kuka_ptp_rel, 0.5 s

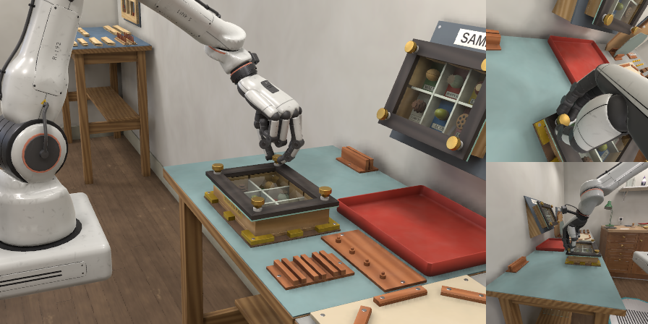R joints -21 14 108 -62 65 82, 621 82 94, 0 0 -100, 60 -80 0, 16, tips 21 49 176, 34 85 178, 8 86 177, -14 57 88, -30 57 80. Torso joints 468. Base. Camera 14 -1145 555, 37 87 -33, 92 -39 1

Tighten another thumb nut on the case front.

PTP_REL {A1 1.51, A2 19.48, A3 -29.01, A4 -2.47, A5 47.37, A6 15.29}
GRIP(0.5)
SET_ring({ring_x 0.3, ring_y 1.5, ring_z -5.8})
SET_little({little_x -1.3, little_y 1.6, little_z -4.2})
